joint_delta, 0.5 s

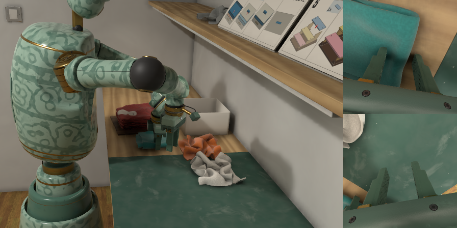R joints 122 54 -127 125 -112 80 -102, 411 -246 132, 0 1 -100, -57 -82 0, 36. L joints 81 5 -98 93 108 -116 129, 403 3 24, 1 22 -97, -1 -97 -22, 41. Torso joints 272. Base. Camera 135 -1417 693, 21 92 -35, 98 -20 5

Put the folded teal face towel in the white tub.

L496500500496494503495500 B500500500
